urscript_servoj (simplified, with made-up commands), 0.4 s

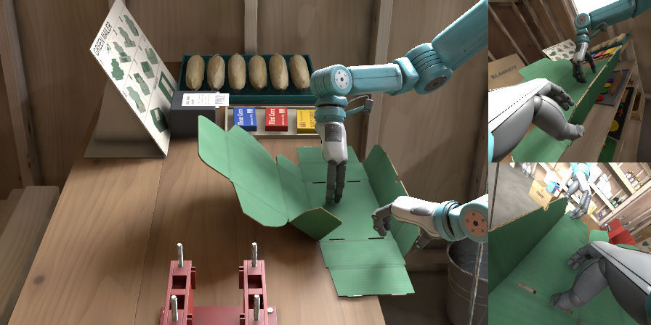R joints 40 17 -39 82 63 -76 -53, 470 -58 17, 1 1 -100, 7 100 1, 66, tips 17 5 124, 21 85 125, 4 86 125. L joints 13 60 -47 121 41 -21 24, 373 149 37, 9 -42 -90, -80 51 -32, 44, tips 15 -17 125, 21 -76 125, 4 -76 125. Torso joints 354. Base. Camera 668 1201 772, -1 -88 -48, -100 0 0
right: servoj([0.7011, 0.2933, -0.6871, 1.4236, 1.0991, -1.3287, -0.9215])
right: rq_move(81)
right: set_thumb([0.017, 0.005, 0.124])
right: set_index([0.021, 0.085, 0.125])
right: set_middle([0.004, 0.086, 0.125])
left: servoj([0.2314, 1.0451, -0.8116, 2.1167, 0.7165, -0.3683, 0.4152])
left: rq_move(138)
left: set_thumb([0.015, -0.017, 0.125])
left: set_index([0.021, -0.076, 0.125])
left: set_middle([0.004, -0.076, 0.125])
set_torso([0.354])
set_base([0.000, 0.000, 0.0000])

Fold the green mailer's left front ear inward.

right: servoj([0.6896, 0.2905, -0.6929, 1.3936, 1.0972, -1.3156, -0.9455])
right: rq_move(87)
right: set_thumb([0.015, 0.008, 0.124])
right: set_index([0.022, 0.085, 0.125])
right: set_middle([0.004, 0.086, 0.126])
left: servoj([0.7074, 0.9807, -1.1126, 1.9064, 1.3370, -0.4977, -0.0398])
left: rq_move(137)
left: set_index([0.021, -0.077, 0.125])
left: set_middle([0.005, -0.076, 0.125])
set_base([0.000, 0.000, 0.0001])
